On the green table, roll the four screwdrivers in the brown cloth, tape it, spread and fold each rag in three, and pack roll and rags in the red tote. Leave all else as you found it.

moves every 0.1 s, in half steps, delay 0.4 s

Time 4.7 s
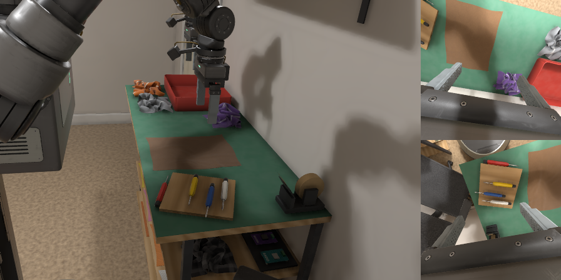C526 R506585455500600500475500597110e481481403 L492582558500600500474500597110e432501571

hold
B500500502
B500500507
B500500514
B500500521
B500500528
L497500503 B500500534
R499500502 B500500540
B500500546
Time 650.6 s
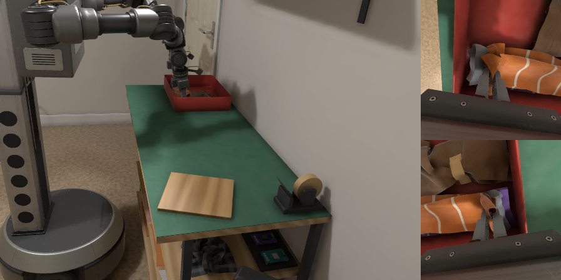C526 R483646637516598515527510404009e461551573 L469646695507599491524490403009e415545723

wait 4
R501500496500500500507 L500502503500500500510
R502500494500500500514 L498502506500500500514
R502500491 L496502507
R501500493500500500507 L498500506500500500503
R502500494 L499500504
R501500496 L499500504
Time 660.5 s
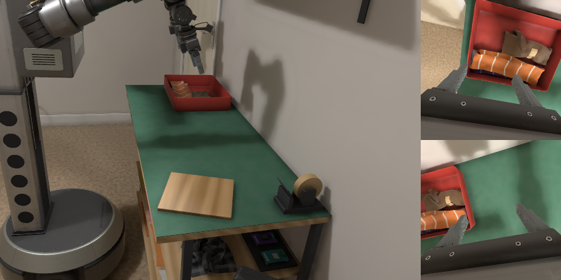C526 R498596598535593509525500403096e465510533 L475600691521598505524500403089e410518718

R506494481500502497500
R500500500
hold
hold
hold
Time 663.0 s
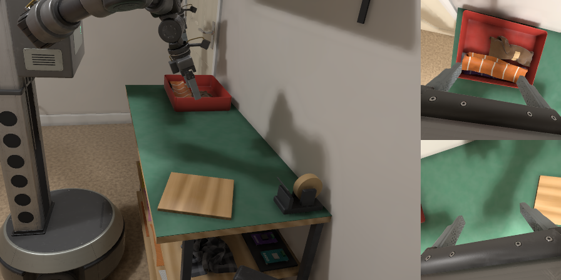C526 R495599530536593509525500403110e452517471 L478591679530595507524500403110e413513713

R457526421499502504500
R450530423496502505500
R447530426496500505500
R447528426499500504500
R447528426499500504500 L500500500
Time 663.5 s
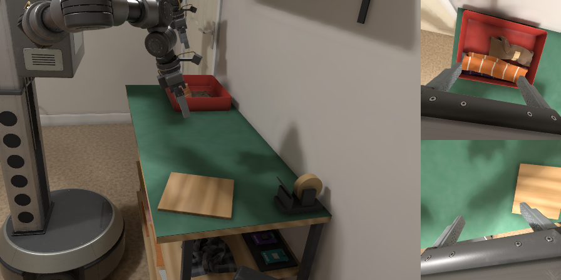C526 R488605507533594509525501403110e438526451 L478591679530595507524500403110e413513713

R450528429499500504500
R463520448
R478512471
R486508483499500502500
R489508485
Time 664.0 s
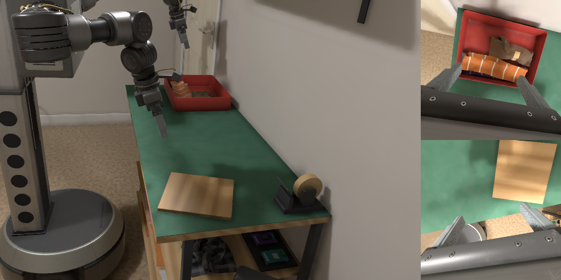C526 R474613487529595508525500403110e419542436 L478591679530595507524500403110e413513713

R489508483499500502500
R487506481
R487506481499500502500
R487508481e478504495 Le500502500
R474514462500500503500e458506488
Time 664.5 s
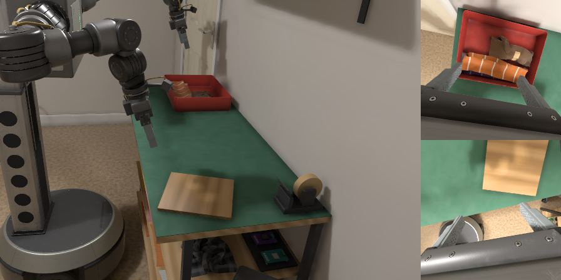C526 R469616480528596507525500403110e409551432 L478591679530595507524500403110e413513713

R457524440499500504500e426506485 Le500498500
R461520446e436502485
R481508476
hold
hold
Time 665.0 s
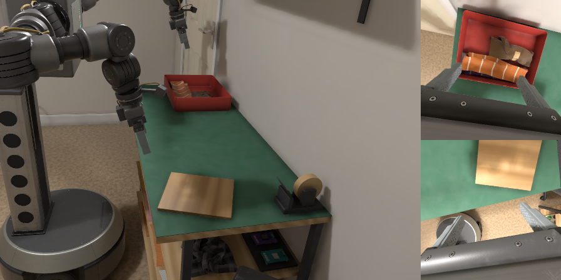C526 R464619473526596507525500403110e403554430 L479591679530595507524500403110e413513713

hold
hold
hold
hold
R500500503
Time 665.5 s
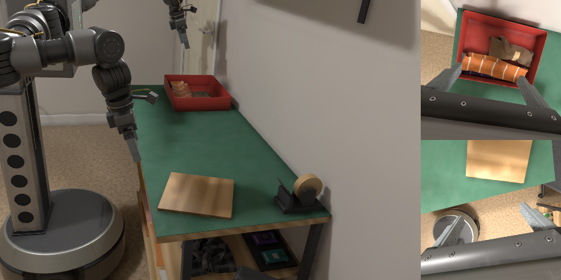C526 R460621468525597507525500403110e394554429 L479591679530595507524500403110e413513713

hold
hold
hold
hold
hold
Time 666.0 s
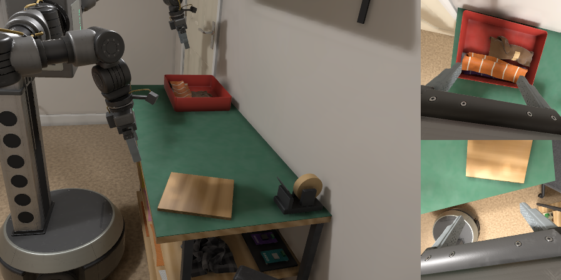C526 R460621468525597507525500403110e394554429 L478591679530595507524500403110e413513713

hold
hold
hold
hold
hold
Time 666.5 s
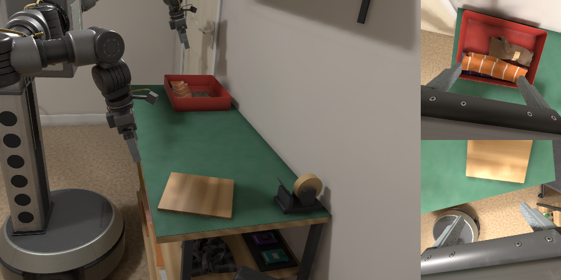C526 R460621468525597507525500403110e394554429 L478591679530595507524500403110e413513713

hold
hold
